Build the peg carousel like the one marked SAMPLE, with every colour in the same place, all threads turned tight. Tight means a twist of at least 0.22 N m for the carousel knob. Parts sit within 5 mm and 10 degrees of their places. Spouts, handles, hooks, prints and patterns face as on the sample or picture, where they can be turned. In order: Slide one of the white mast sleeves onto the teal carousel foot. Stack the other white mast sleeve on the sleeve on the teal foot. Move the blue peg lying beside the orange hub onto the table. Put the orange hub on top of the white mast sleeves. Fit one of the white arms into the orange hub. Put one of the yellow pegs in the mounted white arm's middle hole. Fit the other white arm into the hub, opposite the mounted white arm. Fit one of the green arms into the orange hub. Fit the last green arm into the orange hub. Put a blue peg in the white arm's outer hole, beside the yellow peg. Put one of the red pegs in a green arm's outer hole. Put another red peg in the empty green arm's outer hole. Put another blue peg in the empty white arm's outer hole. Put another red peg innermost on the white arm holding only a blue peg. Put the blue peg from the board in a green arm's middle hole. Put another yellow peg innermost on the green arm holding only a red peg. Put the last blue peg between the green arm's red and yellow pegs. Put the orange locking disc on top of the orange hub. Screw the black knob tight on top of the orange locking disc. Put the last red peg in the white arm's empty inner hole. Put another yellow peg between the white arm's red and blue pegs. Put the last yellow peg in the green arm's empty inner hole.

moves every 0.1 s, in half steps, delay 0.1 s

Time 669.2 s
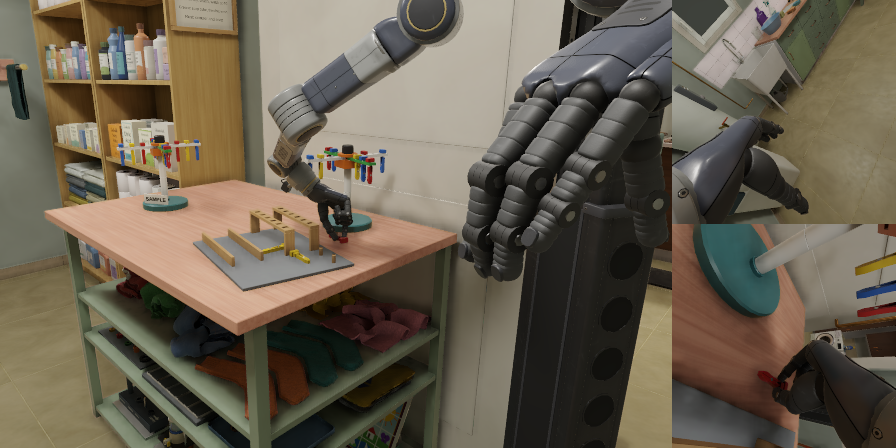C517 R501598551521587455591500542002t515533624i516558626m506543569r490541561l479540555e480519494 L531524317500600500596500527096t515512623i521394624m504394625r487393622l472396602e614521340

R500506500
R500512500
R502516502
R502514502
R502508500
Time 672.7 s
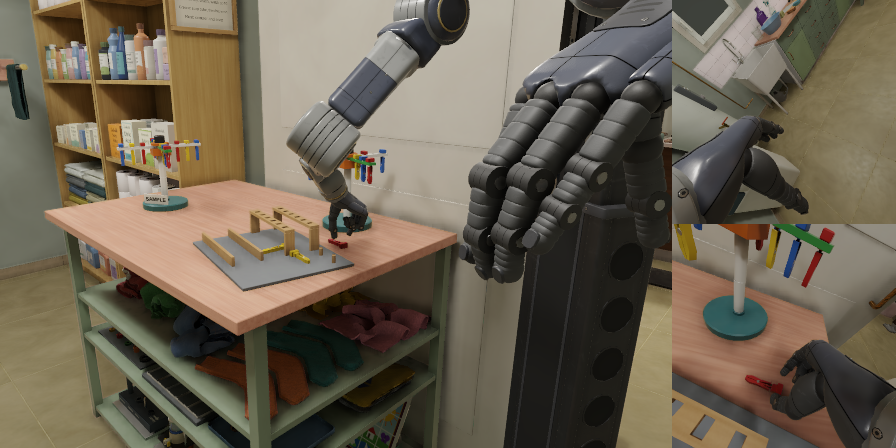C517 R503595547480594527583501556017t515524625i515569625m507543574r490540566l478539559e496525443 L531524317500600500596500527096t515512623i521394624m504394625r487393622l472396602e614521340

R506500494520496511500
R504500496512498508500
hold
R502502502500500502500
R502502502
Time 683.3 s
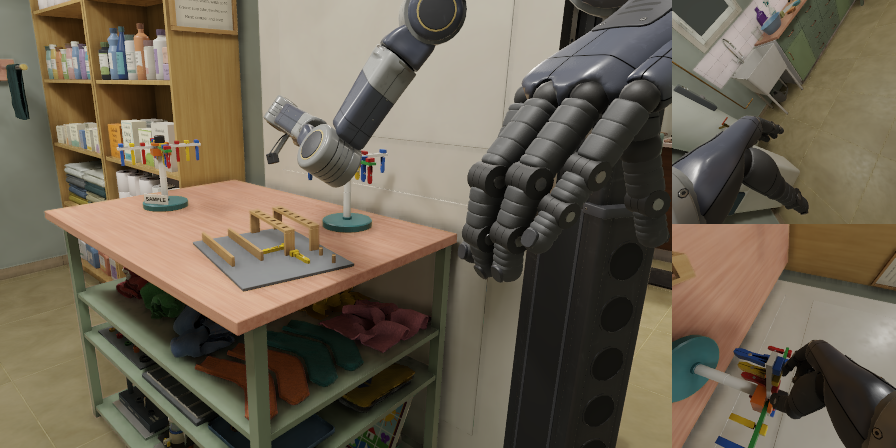C517 R490549588576549541453499588017t515524625i516569625m506543574r490541565l478540559e494536475 L531524317500600500596500527096t515512623i521394624m504394625r487393622l472396602e614521340

R488466490
R496476496
R502486500
hold
hold
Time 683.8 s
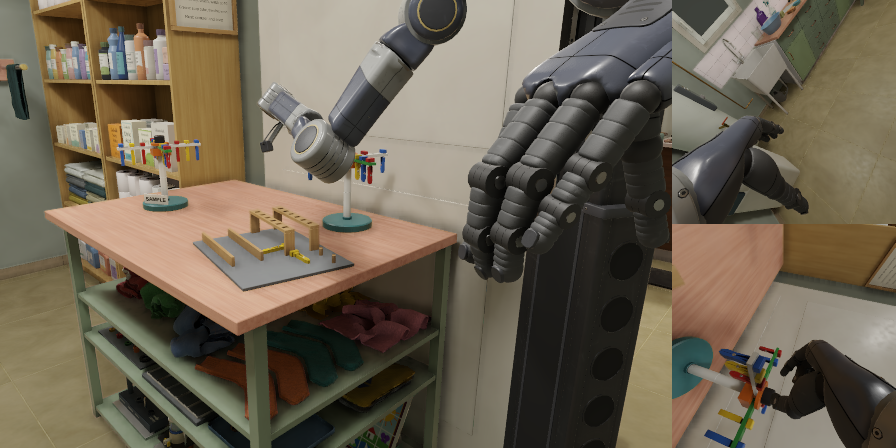C517 R488543587576550542453499588017t515524625i516569625m506543574r490541566l479539559e492534474 L531524317500600500596500527096t515512623i521394624m504394625r487393622l472396602e614521340

hold
R494500486498500502500t500504499i499497500
R485500470496498506500
R470500447492498510500t500502499i500499500
R460502427490498514500t500505499i500498499m500500499r500500499l500500499e503494454
R451512416491496516500t500501500i500498500m500500501r500499500l500500501e510496448
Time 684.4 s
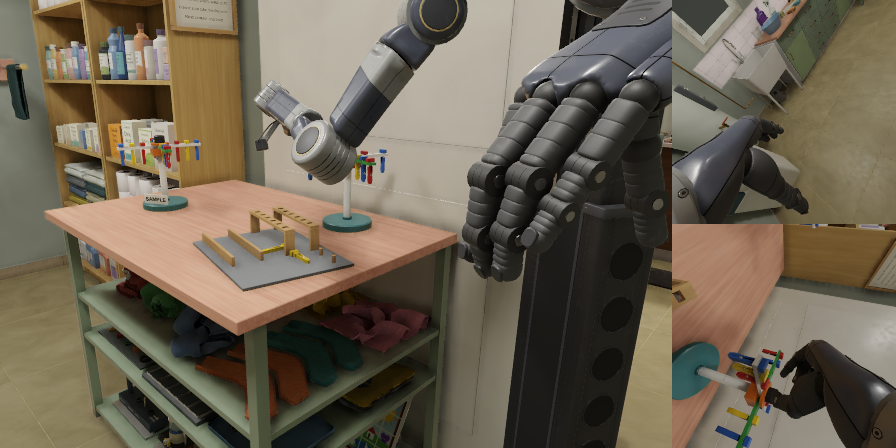C517 R482544578572556540451500587012t515528624i515567625m506543574r490541566l479539559e493534467 L531523317500600500596500527096t515512623i521394624m504394625r487393622l472396602e614521340

R451522414491496516500t500502500i500497500m500500499l500500499e518502449
R453536415489496516500m500500498r500500498l500500498
R455548419489496516500t500499500i500500501m500500501r500500501l500500501
R460560427490498514500t500502500i500498500m500500501r500501500l500500501
R462570433490498512500t500498501i500501500m500500502r500500501
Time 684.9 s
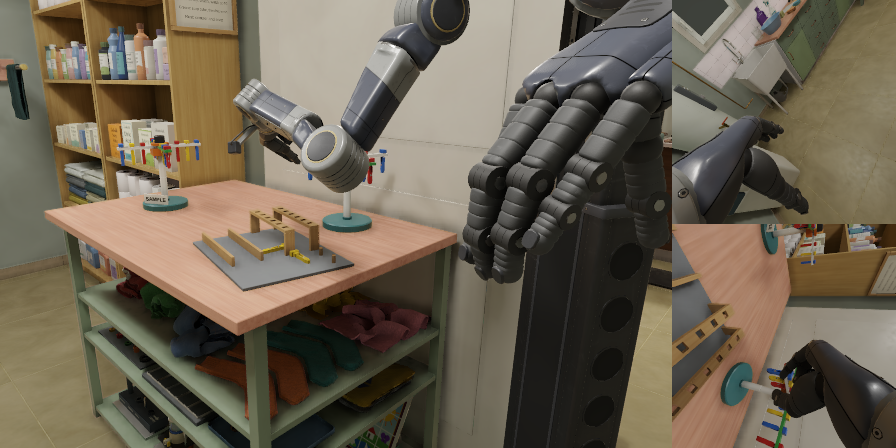C517 R468554554561570538448499585009t515530624i515565626m506543573r490540565l479539559e501536456 L531524317500600500596500527096t515512623i521394624m504394625r487393622l472396602e614521340

R464580439490498512500
R466584443490498512500r500500501e530508485
R470586447492496510500e526508489
R470586447492496510500e524508493
R475584455492498510500
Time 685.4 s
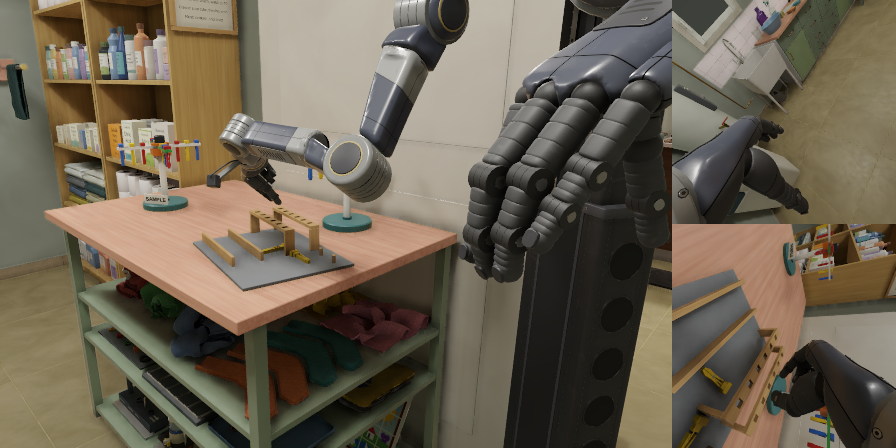C517 R458577538552578534445500584011t515528625i515565625m506543575r490540566l478539559e510539452 L531524317500600500596500527096t515512623i521394624m504394625r487393622l472396602e614521340

R479580465494498508500
R487562480
R496542494498500502500
R500520500
R502506500
